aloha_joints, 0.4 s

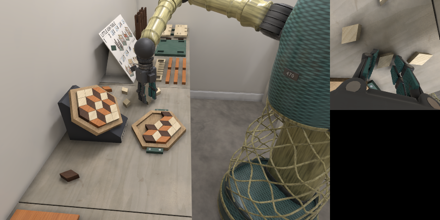R joints 114 66 50 118 91 70 -57, 620 -370 31, 0 1 -100, -96 -27 0, 45. Torso joints 600. Base. Camera 900 472 584, -33 -74 -58, -92 40 0
[1.993, 1.156, 0.881, 2.063, 1.586, 1.228, -1.002, 0.40, 0.600, 0.000, 0.000, 0.000]

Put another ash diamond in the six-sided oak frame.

[1.995, 1.155, 0.881, 2.061, 1.589, 1.227, -1.004, 0.26, 0.599, 0.000, 0.000, 0.000]
